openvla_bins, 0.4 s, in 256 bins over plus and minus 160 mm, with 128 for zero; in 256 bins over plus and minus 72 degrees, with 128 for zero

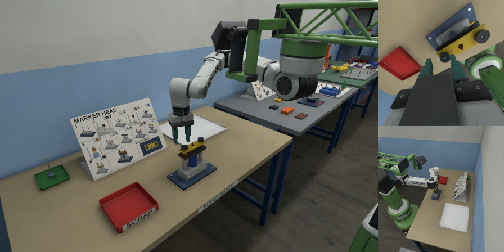R -31 57 942, 0 89 45, 94 -16 30, 44. Base. Camera 1484, 0 -89 -45

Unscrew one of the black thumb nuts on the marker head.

132 131 128 128 128 128 118 128 128 128
